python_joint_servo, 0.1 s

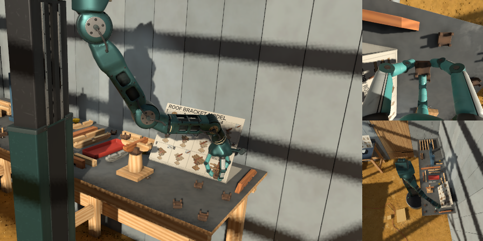R joints -31 25 62 18 -50 151, 496 283 72, 1 0 -100, -60 -80 -1, 35, tips 0 -26 153, 23 14 153, -21 12 151. Torso joints 752. Base. Camera 591 -1051 696, -19 94 -29, 97 22 7
arm.servo_j([-0.545, 0.435, 1.081, 0.320, -0.873, 2.630])
arm.gripper.move(0.035)
arm.move_thumb(0.000, -0.026, 0.153)
arm.move_index(0.023, 0.014, 0.153)
arm.move_middle(-0.021, 0.012, 0.151)
torso.move(0.752)
base.move(0.000, 0.000, 0.000)

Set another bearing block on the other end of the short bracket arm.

arm.servo_j([-0.546, 0.437, 1.082, 0.317, -0.881, 2.635])
arm.gripper.move(0.020)
arm.move_thumb(0.000, -0.020, 0.150)
arm.move_index(0.016, 0.008, 0.149)
arm.move_middle(-0.018, 0.011, 0.151)
